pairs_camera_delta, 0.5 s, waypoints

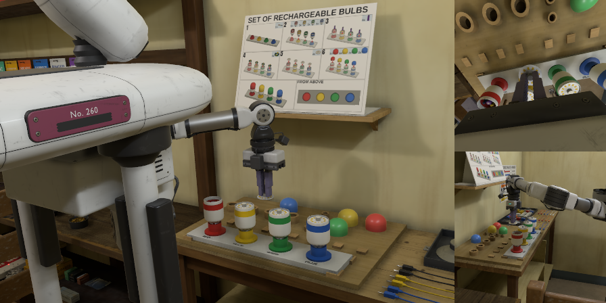R 108 113 1303, 7 97 23, 81 8 -58, 11. Base. Camera 1378, -6 -97 -23

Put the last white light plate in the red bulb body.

position x=-116 y=-22 z=+14 rotation rx=-0.2 ry=-0.1 rz=+0.2 grip=-3 | base forward=+0 left=+0 turn_left=+0.0
